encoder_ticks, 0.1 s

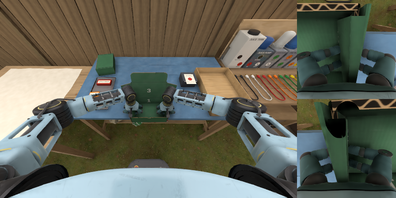R joints 61 30 -92 85 65 -73 -30, 465 -118 797, 1 -1 -100, 2 100 -1, 7, tips 19 -13 106, 19 10 104, -19 10 105, -19 -11 105. L joints 59 29 -87 86 63 -76 -31, 463 106 807, 0 0 -100, 0 100 0, 18, tips 19 17 107, 19 -18 107, -19 -17 107, -19 17 107. Torso joints 754. Base. Head 0 54. Camera 127 0 1444, 58 0 -81, 0 -100 0
2745,2386,1007,3011,2785,1219,1709,7,19,-13,106,19,10,104,-19,10,105,-19,-11,105,2715,2378,1063,3022,2765,1183,1695,18,19,17,107,19,-18,107,-19,-17,107,-19,17,107,754,0,0,2048,2048,2666

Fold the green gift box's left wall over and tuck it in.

2743,2390,1008,3010,2787,1224,1704,3,19,-11,103,19,7,101,-19,7,102,-19,-8,103,2715,2380,1063,3022,2766,1184,1693,0,19,12,104,19,-9,102,-19,-7,101,-19,8,101,754,0,0,2048,2050,2666
